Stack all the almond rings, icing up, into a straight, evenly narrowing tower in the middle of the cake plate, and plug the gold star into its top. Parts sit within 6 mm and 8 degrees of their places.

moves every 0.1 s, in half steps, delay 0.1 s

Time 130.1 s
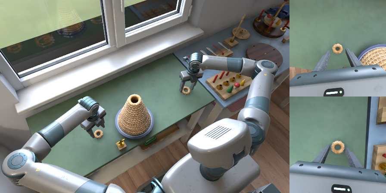C556 R577777449500600500595500530066e657696422 L446769370500600500561500579066e403687298

hold
R501504498
hold
hold
R499498497500500500497
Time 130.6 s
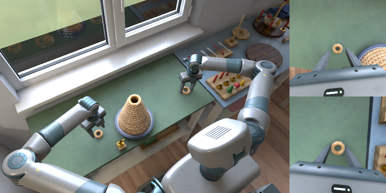C556 R577779449500600500595500530062e657698422 L446769370500600500561500579066e403687298

hold
R499498497500500500497
hold
R500494500502500501497
R499480497e492488505
R493462493500500500497
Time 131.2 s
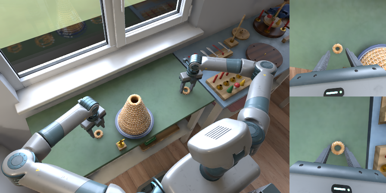C556 R577779449500600500595500530058e657698422 L446769370500600500561500579066e403687298

R472434477
R449414461
R427402447
R416398438
R411400432
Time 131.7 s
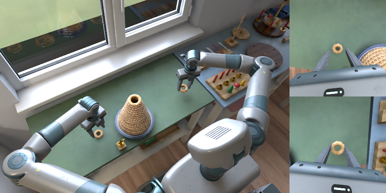C556 R569764443500600500595500530058e653693425 L446769370500600500561500579066e403687298

R409400430
R409400430e408454534 Le499502502
R409400430
R410400429
R408402428
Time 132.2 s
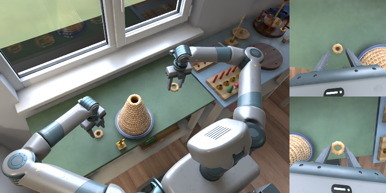C556 R550744429500600500595500530058e637685431 L446769370500600500561500579066e403687298

R407402429
R407402429
R406404428e384434504
R406406428
R402412426
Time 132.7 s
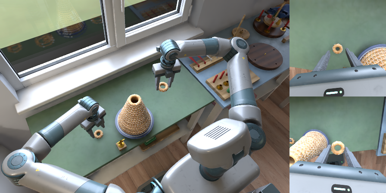C556 R531724415500600500595500530058e614673435 L446769370500600500561500579066e403687298

R400418422
R395430419
R392442417
R390468416e368466466
R393492418e378478465
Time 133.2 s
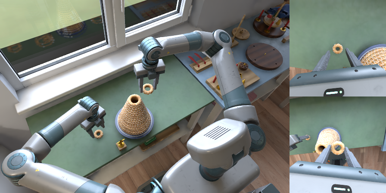C556 R509710400500600500595500530058e589661431 L446769370500600500561500579066e403687298

R419516437
R450528459
R477524481
hold
hold
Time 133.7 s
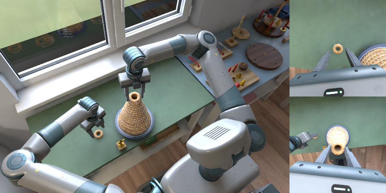C556 R495713389500600500595500530058e571659426 L446769370500600500561500579066e403686298

hold
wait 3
R507500500
hold
hold
hold
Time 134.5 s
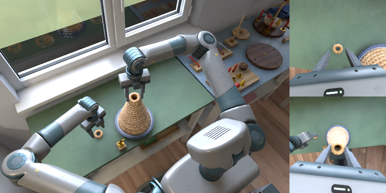C556 R496713389500600500595500530058e571660427 L446769370500600500561500579066e403686298

hold
R503500499 L504510498500500500497
R503502499 L504524498
R503506499 L504538498500500500497
R501508498 L501544498
L501540498501500503497
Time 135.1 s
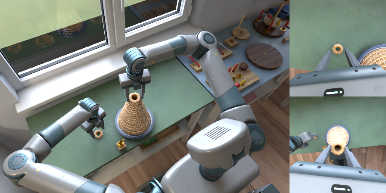C556 R496714389500600500595500530058e571660427 L446772370500600500561500579060e403688298

L501532498
L503520499
R504498498 L503510499500500500500
hold
hold
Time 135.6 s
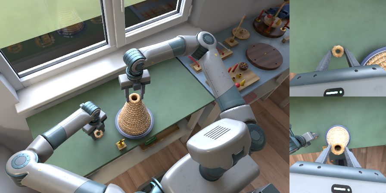C556 R496715389500600500595500530058e571661427 L446779370499600500561500579057e403692299

R503498499
R503498499500500500513 L503498499500500500497
hold
L503498499500500500497
hold
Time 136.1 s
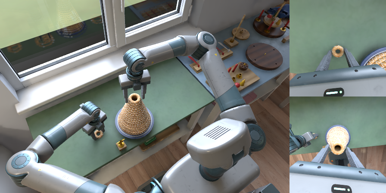C556 R496715389500600500595500530071e571661427 L446779370500600500561500579052e403692299

L503498499500500500497
hold
R503490499 L503488499500500500497
R503476499 L503472499e498482499
R513460506 L511444502500500500497e500466504
R530452517e508488498 L522410507e504450512
R558460535e558488513 L535384513e508440521
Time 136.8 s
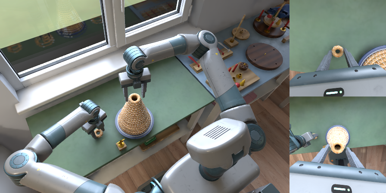C556 R496711390500600500595500530071e571659427 L447774370500600500561500579051e403690299

R587478553e598482522 L544368516e512432529
R609498567e627480524 L550364518e516428534
R620508572e637496523 L552362519e521426537
R622514573e636516520 L552362519e524424537
R622516573e634528516 L552362519500500500500
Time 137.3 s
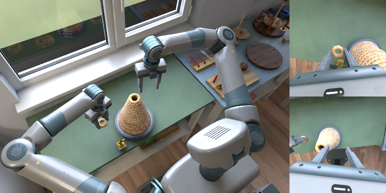C556 R515708402500600500595500530071e591656430 L455747373500600500561500579051e405676304

R621518574 L555364521
R621518574 L560366521
R621516574 L566370523
R621516574 L574374526
R619520571e622534483 L585388530e561426560
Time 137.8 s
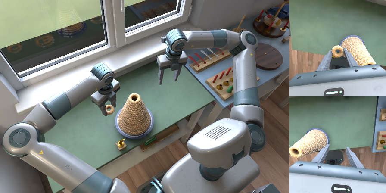C556 R539712417500600499595501530071e619662432 L467720378500600500561500579051e412660312

R614526567 L600408537
R595534556 L612438543
R564540538 L620472546
R533534519 L606502539
R510520506 L574524526
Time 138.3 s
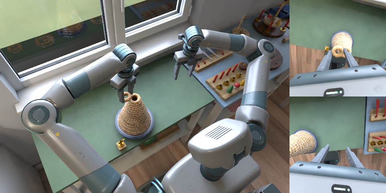C556 R559719429500600499595501530071e641670429 L489706387499600500561501579051e426647326

L541528514
R498500496
hold
hold
hold
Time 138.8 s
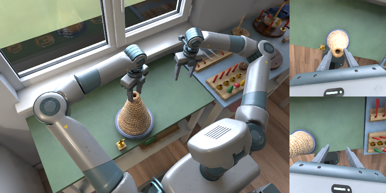C556 R559721430500600500595500530071e642671428 L496710390500600500561500579051e432649334

hold
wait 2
R498498496 L499498494
R496496495 L497500493
hold
L496498495
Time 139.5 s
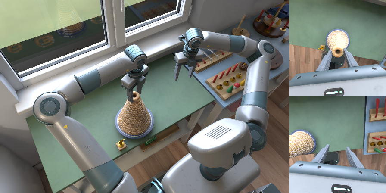C556 R559721430500600500595500530071e642671428 L496710389500600500561500579051e432649334

R498498496 L498498496
hold
L499498497
hold
L499500497
L501502498
L501504498
L501506498
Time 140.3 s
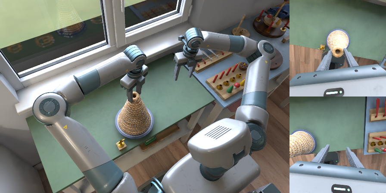C556 R559721430500600500595500530071e642671428 L496710389500600500561500579051e432649334

L499506497
hold
hold
L499500497500500500512
hold
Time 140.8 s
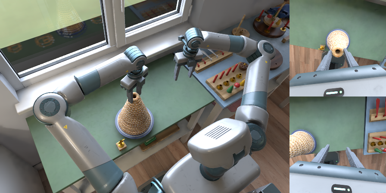C556 R559721430500600500595500530071e642671428 L496711390500600500561500579051e432650334

L499498497
hold
hold
L499486497
L499470497e506480494
L493454481500494500500
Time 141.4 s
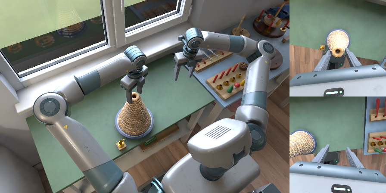C556 R559721430500600500595500530071e642671428 L496710390500600500561500579063e432649334

L484448462500484500497
L473456438500472500500
L464472423500462500497
L461496416500454500500
L461518416500452500497
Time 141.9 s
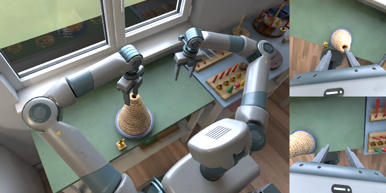C556 R559720430500600500595500530071e642671428 L491703380500600500547500588057e428643326

L466540424500450500500
L469556433498450499497e458514447
L474570441498450499500
L477578447498450499497
L481584455500450500500
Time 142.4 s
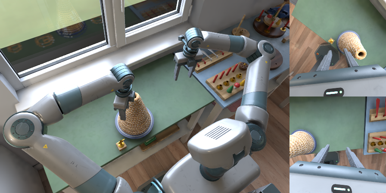C556 R559720430500600499595500530071e642671428 L485712366500600500514500599048e419644314

L484586462500450500497
L485588464500450500500
L485590467500450500497e479538489
L487590468500450500500
L487590468500450500497
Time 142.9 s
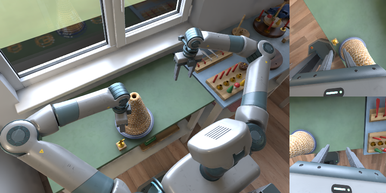C556 R559721430500600499595500530071e642671428 L481731359500600500478500598042e414651310

L488592471500450500500
L489594472500452500497
L491586477500462500500e484548499
L494572484501476498497
L496548491
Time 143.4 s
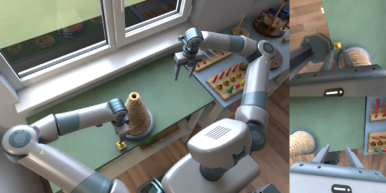C556 R559721430500600500595500530071e642671428 L479750354500600499448500585033e410661309

L499524494500496500497
hold
L501500498
L501500498
hold
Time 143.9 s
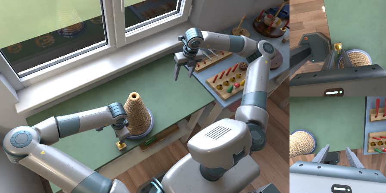C556 R559720430500600500595500530071e642671428 L479754353500600499445500584030e410665310

hold
hold
L501498498
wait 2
L500512500
L500528500503502499500
L500550500
L501564498
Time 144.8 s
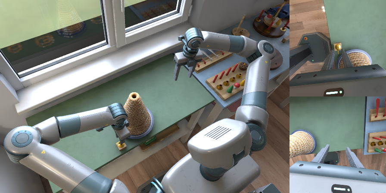C556 R559720430500600500595500530071e642671428 L479756354500600500446500584030e410666310

L501566498
L501562498e502542515
L500548496
L501532498
L501520498
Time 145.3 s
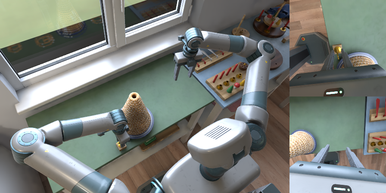C556 R559720430500600500595500530071e642671428 L479768354500600500446500584030e409675313

L501510498
hold
hold
L499500497
L499500497500500500470
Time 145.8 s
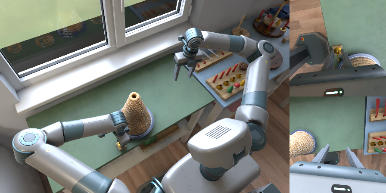C556 R559721430500600500595500530071e642671428 L479771354500600501446500584030e409677313

hold
hold
hold
L501490498
L501476498
L502450501
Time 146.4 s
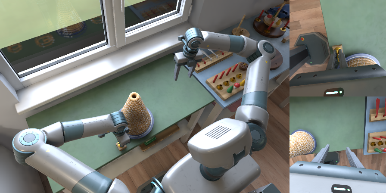C556 R559721430500600500595500530071e642671428 L479771354500600500446500584010e409677313

L504420505
L508394514e512426496
L513380527e519414503
L519374538
L523374546
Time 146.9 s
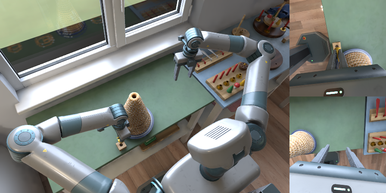C556 R559721430500600500595500530071e642671428 L480756356500600501446499584010e411666312

L526374549
L526374549
L526374549e539430520
L526374549e542430520
L526376549
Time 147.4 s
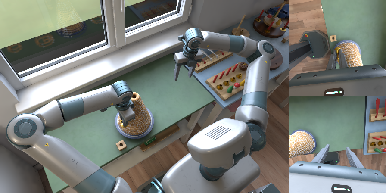C556 R559720430500600500595500530071e642671428 L485730366500600500446500584010e417650316

L526376549
L526378552
L528380556
L533402564
L537436573500498500500e562472551
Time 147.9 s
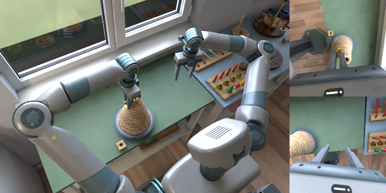C556 R559721430500600500595500530071e642671428 L490705378500600500446500584010e427637320

L534476566
L522510547
L511522524
L503518507
hold
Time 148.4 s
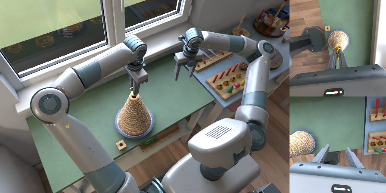C556 R559721430500600499595500530071e642671428 L496699390500600500446500584010e436635329

hold
hold
hold
L498502496
L498506496
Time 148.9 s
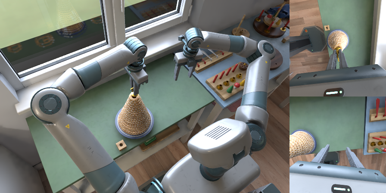C556 R559721430500600500595500530071e642671428 L496700390500600500446500584010e436635329

L498512496
L499514497
L499516497
L499518497
L499520497
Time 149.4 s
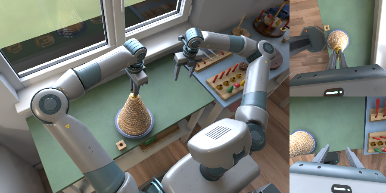C556 R559721430500600500595500530071e642671428 L496703390500600500446500584010e435636329

L498520496
L498524496
L498530496
L498532496
L498532496
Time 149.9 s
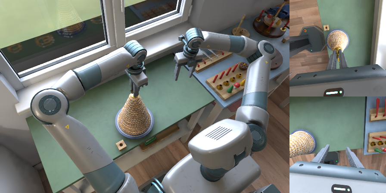C556 R559720429500600500595500530071e642671429 L496704390500600501446499584011e435637330

L500524496
L500518496
hold
hold
hold
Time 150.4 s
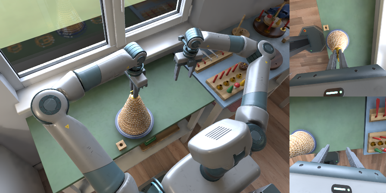C556 R559720430500600500595500530071e642671429 L496706390500600501445499584010e435638330

L500508496
L500500496
L500496496
L500494496
hold
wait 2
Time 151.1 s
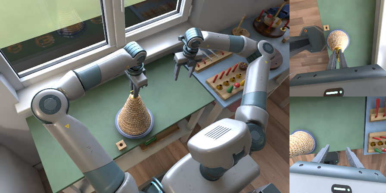C556 R559721430500600499595500530071e642671428 L496706390500600500446500584010e435638330

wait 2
L498500496
hold
L498502496
L498500496500500500530
L499500497
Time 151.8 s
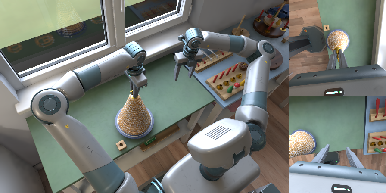C556 R559720430500600500595500530071e642671428 L496706390500600500446500584010e435638330

hold
hold
L499496497
L499486497
L498468496
L495442492e509472489
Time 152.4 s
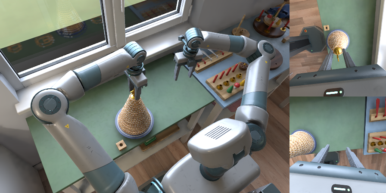C556 R559721430500600500595500530071e642671428 L496706390500600500446500584040e435638330

L489420488e505462477
L465418469
L439430447
L416450430
L404466420
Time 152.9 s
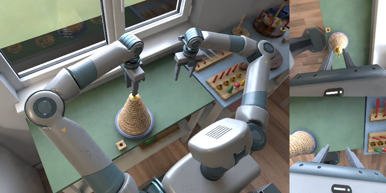C556 R559721430500600499595500530071e642671428 L491692386500600500445500584040e433632323

L399480417e432512402
L399488417
L401492418
L407494422
L426496437
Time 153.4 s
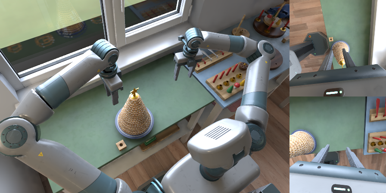C556 R559720430500600500595500530071e642671428 L471688370500600500446500584040e419634303

L446498454
L471498472
hold
hold
hold
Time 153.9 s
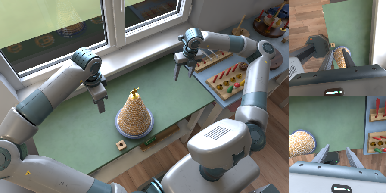C556 R559720430500600500595500530071e642671428 L460687361500600500446500584040e413638292

hold
hold
hold
hold
hold
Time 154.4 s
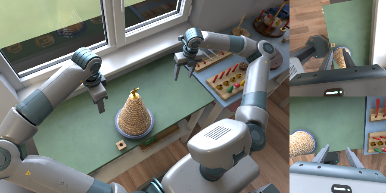C556 R559720430500600500595500530071e642671429 L460687361500600500446500584040e413638292

hold
hold
hold
hold
hold
